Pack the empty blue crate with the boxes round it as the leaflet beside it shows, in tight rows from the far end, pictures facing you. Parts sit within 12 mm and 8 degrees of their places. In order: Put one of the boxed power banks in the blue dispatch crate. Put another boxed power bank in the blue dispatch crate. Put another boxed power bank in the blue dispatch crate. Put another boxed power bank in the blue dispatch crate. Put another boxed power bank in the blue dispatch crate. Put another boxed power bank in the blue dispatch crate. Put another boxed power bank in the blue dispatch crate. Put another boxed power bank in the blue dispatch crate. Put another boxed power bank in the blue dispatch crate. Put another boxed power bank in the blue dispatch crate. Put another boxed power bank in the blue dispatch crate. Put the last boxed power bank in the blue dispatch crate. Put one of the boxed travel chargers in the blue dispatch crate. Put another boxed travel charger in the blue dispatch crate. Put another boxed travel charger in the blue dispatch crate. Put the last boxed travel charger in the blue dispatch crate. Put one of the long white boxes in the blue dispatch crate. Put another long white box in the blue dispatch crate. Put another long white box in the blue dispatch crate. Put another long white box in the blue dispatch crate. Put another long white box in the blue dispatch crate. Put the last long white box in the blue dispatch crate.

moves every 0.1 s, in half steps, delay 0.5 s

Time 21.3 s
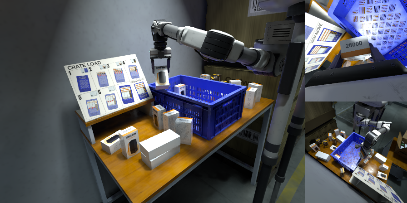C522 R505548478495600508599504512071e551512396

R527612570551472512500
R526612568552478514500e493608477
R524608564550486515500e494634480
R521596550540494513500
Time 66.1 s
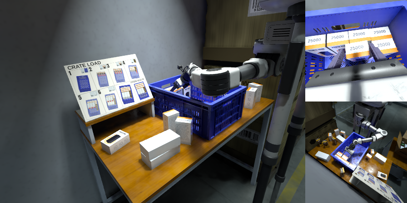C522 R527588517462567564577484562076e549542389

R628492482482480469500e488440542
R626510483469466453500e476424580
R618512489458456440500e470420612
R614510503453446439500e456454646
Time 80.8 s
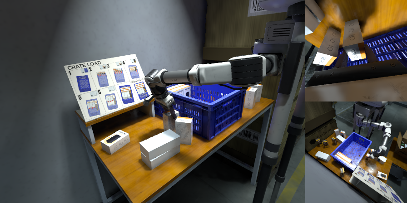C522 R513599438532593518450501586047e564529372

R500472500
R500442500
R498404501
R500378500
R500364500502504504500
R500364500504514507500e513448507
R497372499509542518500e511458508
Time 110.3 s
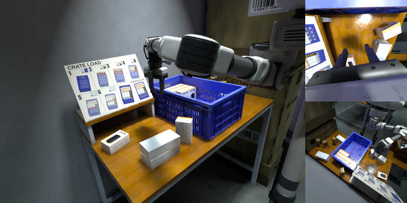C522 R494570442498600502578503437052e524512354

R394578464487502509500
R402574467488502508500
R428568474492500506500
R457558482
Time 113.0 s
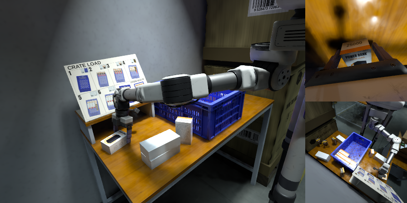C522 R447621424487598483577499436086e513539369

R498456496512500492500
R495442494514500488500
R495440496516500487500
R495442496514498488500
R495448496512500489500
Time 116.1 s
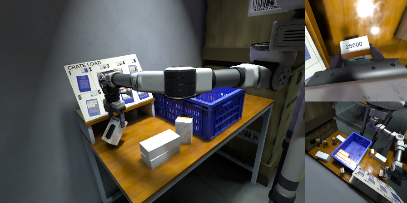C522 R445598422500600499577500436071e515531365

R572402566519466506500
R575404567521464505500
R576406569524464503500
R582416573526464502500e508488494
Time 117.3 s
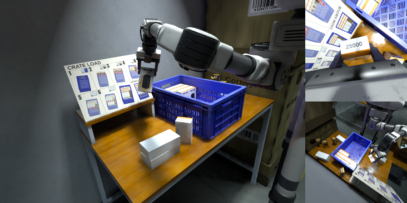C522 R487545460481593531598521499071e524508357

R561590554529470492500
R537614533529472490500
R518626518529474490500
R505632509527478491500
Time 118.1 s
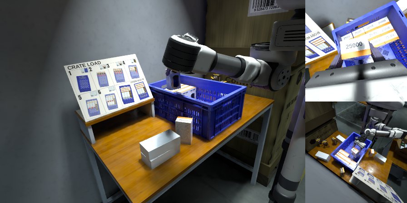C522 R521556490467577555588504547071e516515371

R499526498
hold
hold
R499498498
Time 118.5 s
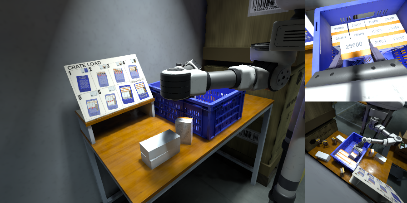C522 R522585493463567564579487560071e512538371

hold
hold
hold
hold
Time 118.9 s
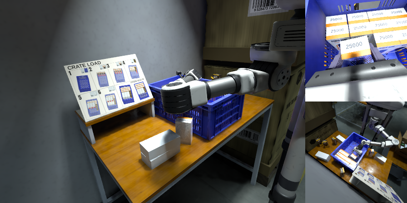C522 R522593492462566565577484562071e513546370

R500496500
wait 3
R497508513
R492518524
R492522529
R496518522500500500510
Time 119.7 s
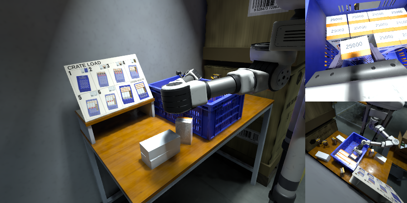C522 R522593492462566565577484562071e513546370

R499510512500500500505
R498504505
hold
hold
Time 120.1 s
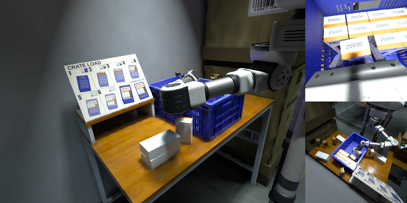C522 R521595496462566565577484562071e512548372

hold
hold
hold
hold
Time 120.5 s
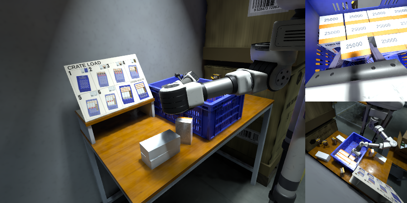C522 R521597498462567564577484562071e511549376

R497474499e498478496
R496448497e497456495
R495432496
R495428496499500498500
R494414492494498492500
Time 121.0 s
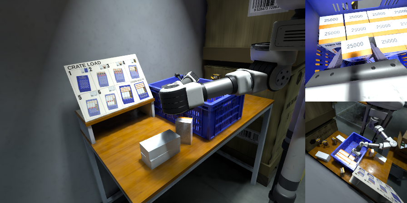C522 R521597498462566565577484562076e511550376

R493404481487496484494
R479414450483492475500
R463438414478490471500
R454470384475488468500
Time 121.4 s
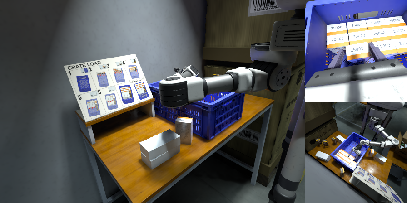C522 R520587497462566564577484562076e511543375

R459494371472486467500
R481506362469486466500
R505508356467484465500
R526508354465482466500
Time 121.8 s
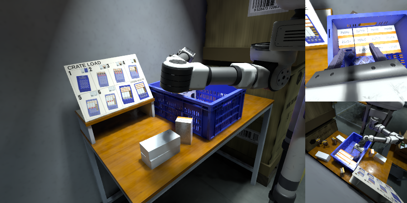C522 R516569490469577556572481567076e513529371

R539506357466482468500
R544508358465484471500
R544514361466484473500
R539544379467484474500
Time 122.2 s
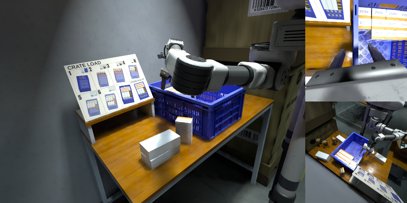C522 R510567463484591537561479577070e521525354

R532576405469486478500
R521590444476490483500
R512582476484492490500
R506552495491496496500
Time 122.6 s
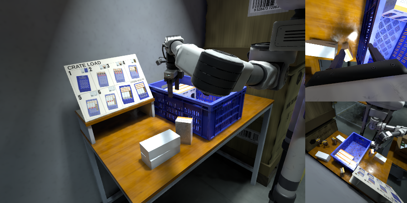C522 R518568434501599514547487587070e532521339

R504524498
hold
hold
hold
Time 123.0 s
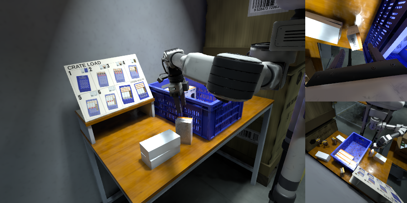C522 R523580418514599497538498592070e538522332

R502522499
R505544497
R509556495
R510550497500500500472
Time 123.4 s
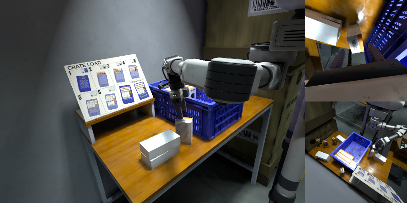C522 R524587417516599493537501593070e536524333

R506532499
R502514499
hold
R500502500
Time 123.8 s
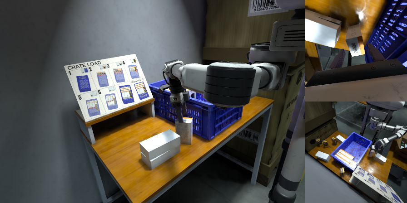C522 R525593417516598493537500593070e536526333

R500500500
hold
R500500500500500500494
hold
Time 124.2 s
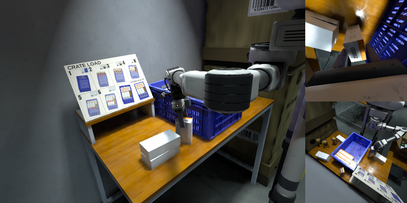C522 R526599416516598493537500593058e536529333

hold
R500474500
R499444503e505480497
R499410507
R501386511
R500372513
R501366515
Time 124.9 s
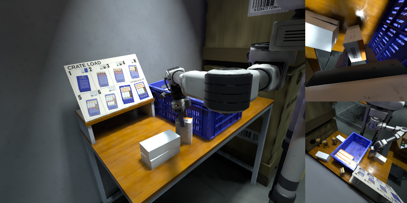C522 R526599416516599493537501593047e536529333

R499366516
R499366516500504500500
R498374526504524503500
R498386539508550507500
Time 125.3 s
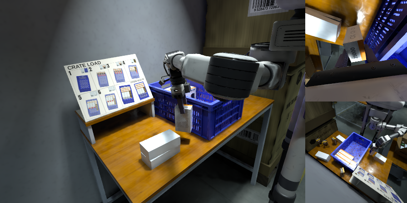C522 R526579418516599493537500593047e537521333

R497420560512574510500
R496452576511586512500
R496480585508592512500
R496494585506592512500e452504578
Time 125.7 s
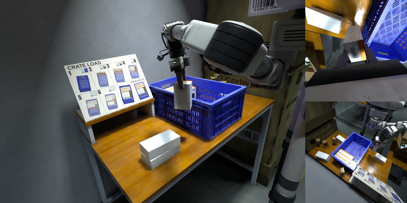C522 R526551421516599493539500592047e538508338

R497500582504592512500e466492574
R498498580500592513500e468496575
R497498582498592514500e466506583
R496502585497592515500e468512586
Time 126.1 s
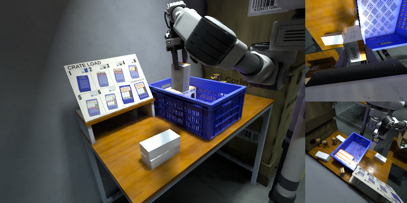C522 R525536435505600495581499559047e530505350

R498514584492592515500e477502582
R498536580490590516500e489492566
R498572557489576514500e488510542
R498606530491556509500e481540521
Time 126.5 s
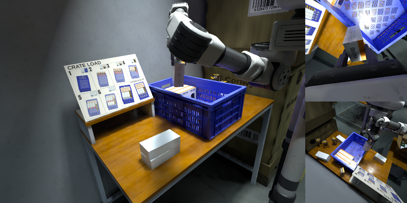C522 R525536452493600497600507496047e522505366

R498626510496530505500
R498632501498510501500
R501634497
R502630499
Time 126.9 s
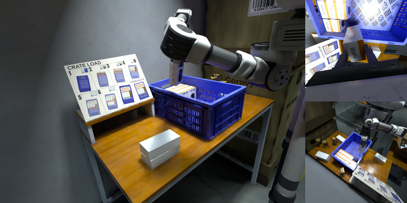C522 R524540467482598499580514442047e517505383

R502614499
R501590497
R501554497
R502522499
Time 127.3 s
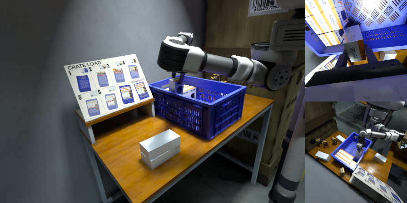C522 R524564472477597500561515422047e513515385

hold
hold
hold
R487506505
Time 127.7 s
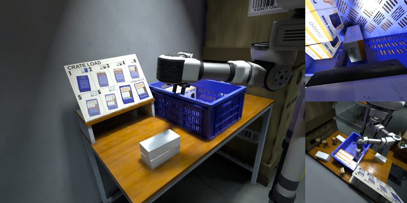C522 R524589472477597500562514423047e510526386

R475512513501500502500
R468512525
R468504534e497512529
R466500540
R467500541
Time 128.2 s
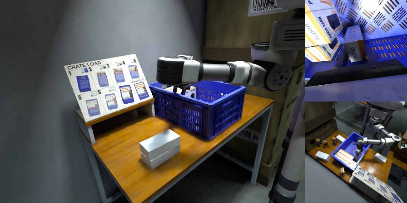C522 R524592472477597500562514423047e510528386

R472500537
R477504530500500500510
R486504516500500500505
hold
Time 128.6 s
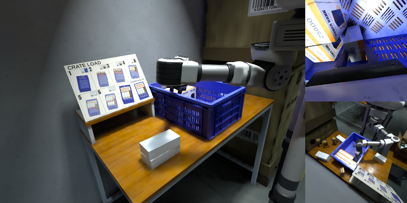C522 R518595476477597500562515423047e510530389

hold
hold
hold
hold
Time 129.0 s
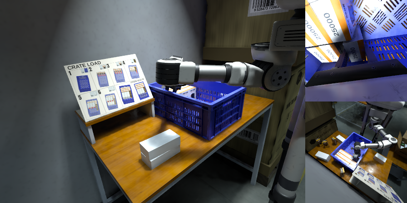C522 R513595483477597500562514423047e509531395

hold
R506476499
R514452502
R530442510
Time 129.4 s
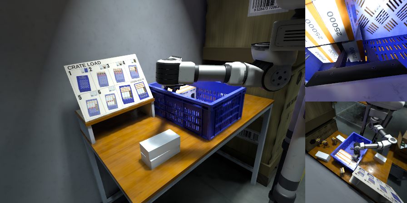C522 R512596484477597500562514423052e509531396

R548448523499500498510
R575456541500502496500
R597460554500502496500
R610460561499502494500
R612462562499502494500
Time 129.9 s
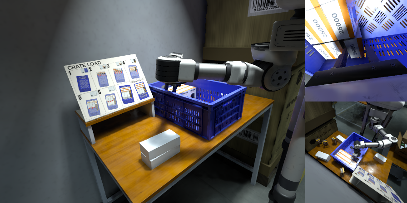C522 R513591485477597500562515423052e509528396

R611462563500504491500e525492597
R612464562500504491500
R613468563500502491500
R613472563500502491500
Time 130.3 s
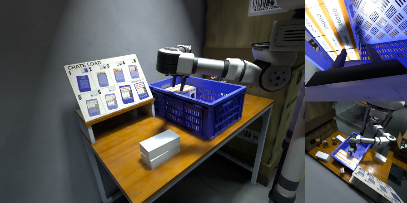C522 R530580494479598500561513422062e511523406

R616478564500504491500
R616486564500504491500
R616500564500502491500
R613514563503502492500
